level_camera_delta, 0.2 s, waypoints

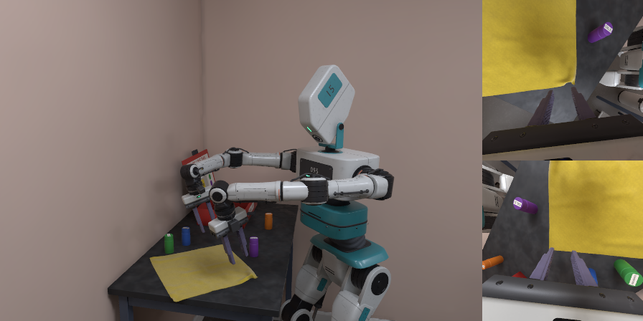R -138 565 1419, 28 96 8, -91 29 -30, 44. L -8 564 1144, 24 96 17, 81 -29 51, 45. Base. Camera 669, 0 19 98, 100 0 0

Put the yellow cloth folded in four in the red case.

R453494476487491520500 L452494478492509523500 B500500500
